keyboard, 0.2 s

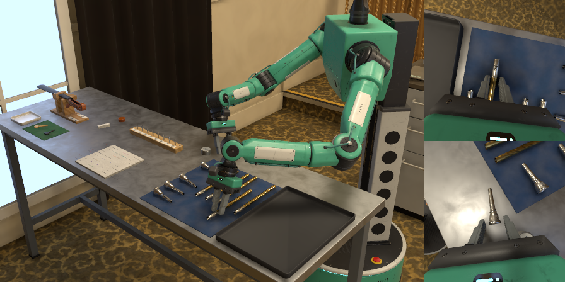R 34 914 1777, 12 87 -47, -89 -12 -45, 42. L 3 914 1360, -22 94 -25, -74 1 68, 21. Camera 1782, -1 44 90, 100 2 0

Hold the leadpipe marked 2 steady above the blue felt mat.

R> x40 L> x17
